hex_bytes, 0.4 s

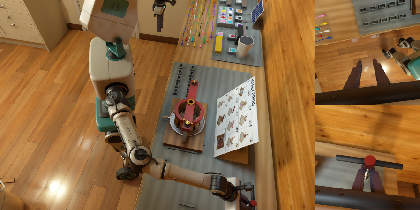R 389 1000 189, 65 75 -14, -20 -1 -98, 15. L 17 861 1249, 0 100 1, -27 1 -96, 34. Base. Camera 1178, 0 81 59, 100 0 0

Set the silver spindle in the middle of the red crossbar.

7AA49A5309C680461BFF3800800800800800800BC4800800800
